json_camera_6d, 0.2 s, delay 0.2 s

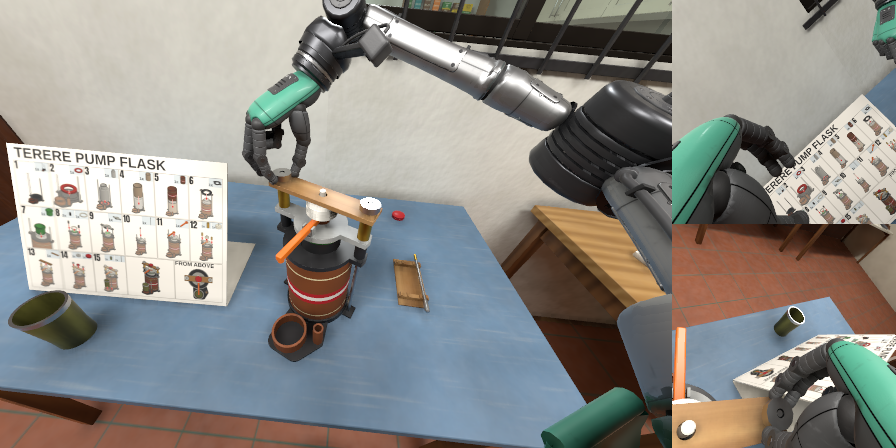R -87 -84 360, -8 76 64, -89 24 -39, 23, tips 15 27 124, 24 64 126, 6 65 126, -10 40 66, -22 39 59. L -455 -91 53, 3 50 86, -30 83 -47, 40, tips 15 -19 124, 24 -74 126, 6 -74 125, -10 -41 66, -21 -39 60. Base. Head -19 27. Camera 469, 8 -76 -64
{"right": {"position": [-0.087, -0.084, 0.360], "rotation": [0.452, 0.601, -0.659, -0.888, 0.237, -0.394], "gripper": 0.023, "thumb": [0.015, 0.027, 0.124], "index": [0.024, 0.064, 0.126], "middle": [0.006, 0.065, 0.126], "ring": [-0.010, 0.040, 0.066], "little": [-0.022, 0.039, 0.059]}, "left": {"position": [-0.455, -0.091, 0.053], "rotation": [0.953, 0.249, -0.173, -0.302, 0.828, -0.473], "gripper": 0.040, "thumb": [0.015, -0.019, 0.124], "index": [0.024, -0.074, 0.126], "middle": [0.006, -0.074, 0.125], "ring": [-0.010, -0.041, 0.066], "little": [-0.021, -0.039, 0.060]}, "base": [0.000, 0.000, 0.000], "head": [-0.327, 0.474]}

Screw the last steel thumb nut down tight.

{"right": {"position": [-0.087, -0.085, 0.360], "rotation": [0.452, 0.601, -0.659, -0.888, 0.237, -0.394], "gripper": 0.005, "thumb": [0.020, 0.065, 0.108], "index": [0.020, 0.043, 0.117], "middle": [0.005, 0.047, 0.117], "ring": [-0.010, 0.040, 0.060], "little": [-0.020, 0.040, 0.055]}, "left": {"position": [-0.454, -0.091, 0.053], "rotation": [0.953, 0.249, -0.173, -0.302, 0.827, -0.473], "gripper": 0.040, "thumb": [0.015, -0.019, 0.124], "index": [0.023, -0.074, 0.126], "middle": [0.006, -0.074, 0.125], "ring": [-0.010, -0.041, 0.066], "little": [-0.021, -0.039, 0.060]}, "base": [0.000, 0.000, 0.000], "head": [-0.326, 0.474]}
